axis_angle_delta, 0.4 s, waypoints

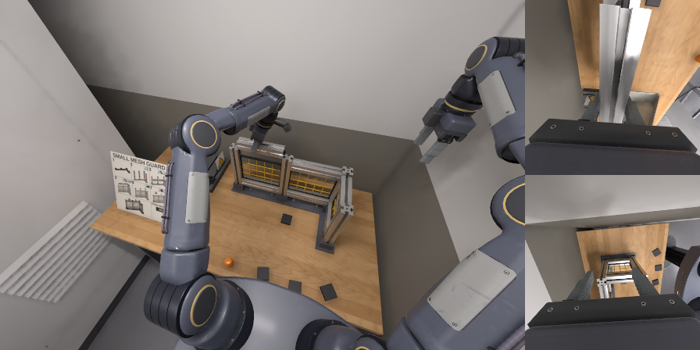R 566 -280 491, 0 0 -100, -100 0 0, 70. L 624 238 322, 0 28 -96, -100 0 0, 40. Base. Camera 49 24 839, 63 20 -75, 31 -95 0

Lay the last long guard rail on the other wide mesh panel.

right position: 0.0 0.0 0.0
left position: 0.1 0.0 -1.9; rotation: -0.13 -0.04 0.99 0.3; gripper: 0.0
base: 0.0 0.0 0.0
